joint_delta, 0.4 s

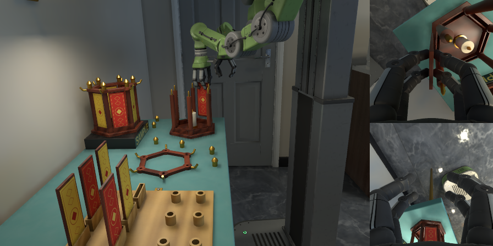R joints 80 -13 69 54 124 143 -111, 152 -616 191, 0 0 -100, -90 43 0, 51, tips 18 -33 147, 18 33 147, -18 32 146, -18 -32 146. L joints -64 29 31 46 132 134 67, 315 -299 190, -2 0 -100, 62 78 -1, 1, tips 18 8 147, 18 -9 147, -18 -8 146, -18 9 146. Torso joints 820. Base. Camera 422 1071 455, 0 -95 -31, -100 2 -6

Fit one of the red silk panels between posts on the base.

R500501499499500500500500t500499500i500500500m500500500r500500500 L520471516515494508475499t500490496i500515493m500513494r500488495
